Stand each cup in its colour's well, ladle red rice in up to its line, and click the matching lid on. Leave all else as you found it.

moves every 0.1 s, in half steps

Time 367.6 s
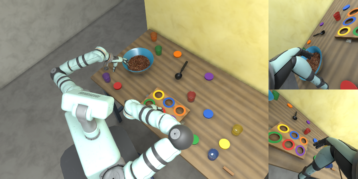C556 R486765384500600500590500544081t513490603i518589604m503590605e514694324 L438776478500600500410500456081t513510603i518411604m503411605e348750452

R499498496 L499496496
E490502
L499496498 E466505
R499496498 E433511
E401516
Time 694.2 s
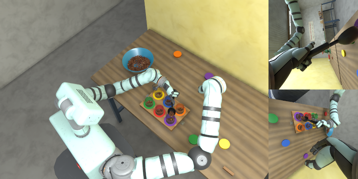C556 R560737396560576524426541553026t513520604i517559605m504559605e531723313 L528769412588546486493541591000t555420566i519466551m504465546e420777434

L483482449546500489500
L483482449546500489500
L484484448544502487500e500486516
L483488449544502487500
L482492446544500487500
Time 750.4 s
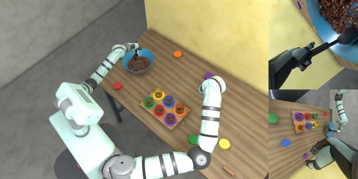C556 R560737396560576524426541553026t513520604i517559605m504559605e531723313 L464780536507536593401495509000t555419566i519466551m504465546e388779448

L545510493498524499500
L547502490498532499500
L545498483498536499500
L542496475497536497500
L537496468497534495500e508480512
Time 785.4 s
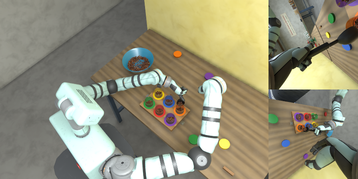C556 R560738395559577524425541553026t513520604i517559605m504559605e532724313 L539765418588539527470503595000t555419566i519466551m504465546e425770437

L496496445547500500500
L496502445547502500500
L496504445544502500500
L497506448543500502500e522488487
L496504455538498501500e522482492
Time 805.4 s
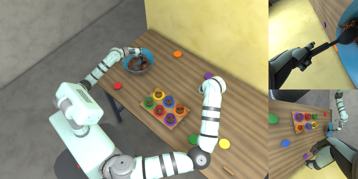C556 R560737395559577524426541553026t513520604i517559605m504559605e532724313 L474773515544543579410524537000t555420566i519466551m504465546e379780448

L523450485530500536500e536476519
L517458488527500533500
L511470493521500525500
L499478502508500509500
L485484508494500492500
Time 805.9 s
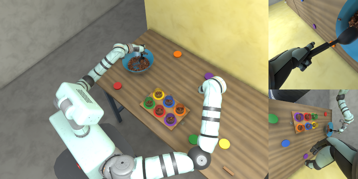C556 R560738395559577524425541553026t513520604i517559605m504559605e532724313 L478764513534536587408495539000t555419566i519466551m504465546e384775452

L471486520478500476500
L460486529470500464500
L455490533465500458500e474508494
L456496531463502456500e481512489
L470504517464506459500
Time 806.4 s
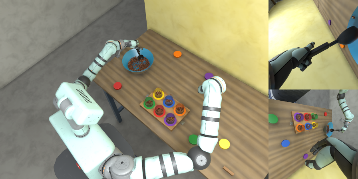C556 R560737395559577524425541553026t513520604i517559605m504559605e531724313 L468763520548546575413534535000t555419566i519466551m504465546e377776451

L494510498464514462500
L530516467467526467500
L561516439472538474500
L583514416480544483500
L599510400488548490500
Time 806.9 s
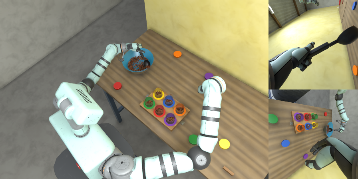C556 R560737396559577524426541553026t513520604i517559605m504559605e531724313 L480767509577547543436566541000t555419566i519466551m504465546e385779448

L606508391494550495500
L610506383497550497500
L610504378500548500500
L608504374502548501500
L601504373504546501500
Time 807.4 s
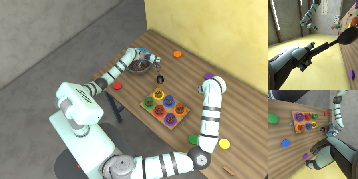C556 R560737395559577524426541553026t513520604i517559605m504559605e531724313 L510770476589546503462568563000t555419566i519466551m504465546e409775444

L590500380510540501500
L564496395521530499500
L535492412533520498500
L512486429541510498500
L496482442546504494500
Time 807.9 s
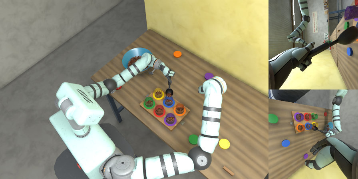C556 R560738395559577524425541553026t513520604i517559605m504559605e532724313 L526770449588547493481550584000t555419566i519466551m504465546e422771439

L489480447548502493500
L491480448546500494500
L491482448545500496500
L491486448545502493500
L491490445545502493500
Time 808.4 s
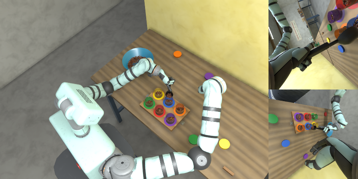C556 R560737395559577524425541553026t513520604i517559605m504559605e531724313 L524766435591540512483509598000t555419566i519466551m504465546e417776438

L491494445545500493500
L489500444546500494500
L489504444545500496500
L491508445544502495500
L491506451541502495500
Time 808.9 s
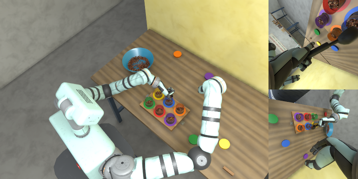C556 R560737395559577524425541553026t513520604i517559605m504559605e531724313 L522766420593526527482468593000t555419566i519466551m504465546e415779435

L489492473529498496500
L484476500515494497500
L473464545500488497500
L459460590487480497500
L443472622483472496500e449504533
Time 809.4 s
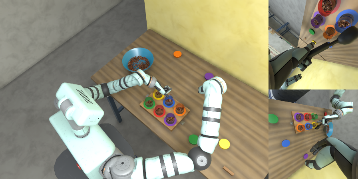C556 R560738395559577524425541553026t513520604i517559605m504559605e531724313 L517760427590521538473459587000t555419566i519466551m504465546e412779439

L432482638484466494500e437512526
L424490645484462494500e430510525
L422492646485462493500e431504523
L421494648485462493500e436502520
L418494648484462494500e443498518
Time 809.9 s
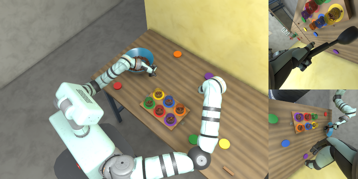C556 R560737395559577524425541553026t513520604i517559605m504559605e531724313 L497758467575524562443475578000t555419566i519466551m504465546e393780446

L417496650484462494500e450494516
L414498650485462493500e456490515
L413498649485462493500e463486516
L411498644484462494500e472482518
L411500642485462496500e481478520
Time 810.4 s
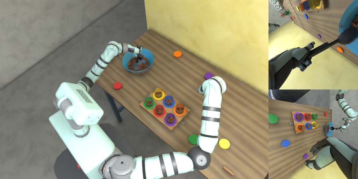C556 R560737395559577524425541553026t513520604i517559605m504559605e531724313 L473758508552531580419489557000t555419566i519466551m504465546e382776451

L416500633487464494500e489476519
L433500603488472495500e497478516
L451498568493480496500
L475498534497488500500
L492498509
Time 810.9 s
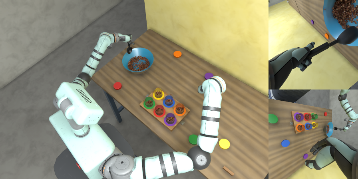C556 R560737396559577524425541553026t513520604i517559605m504559605e532724313 L457759533535537586408496539000t555419566i519466551m504465546e379771455

L498498499500498500500
hold
hold
hold
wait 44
L502494478496504499500
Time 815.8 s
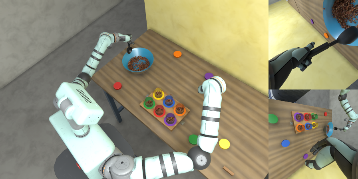C556 R560737396559577524425541553026t513520604i517559605m504559605e532724313 L457759533535538586408497539000t555419566i519466551m504465546e379771455

L507492457490508497500
L515490426481514495500
L521490400474520494500
L525490386470522493500
R495498496t500496500i500503500m500503500 L526490378468524492500e493516486
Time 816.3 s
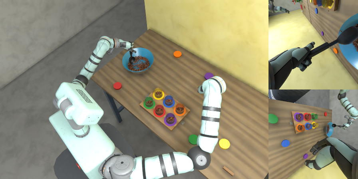C556 R560737395559577524425541553027t513520604i517559605m504559605e532724313 L462758508549552570415511551000t555419566i519466551m504465546e375774453

R481498495502498507500t500495500i500505500m500505500 L527490374466526490500
R461496494503498515500 L530490374466526490500
R430496494505496528500 L530492377465526495500
R403498492509492539500 L529492381464526496500e511510493
R387498489511490546500 L530494389460524501500e520504498
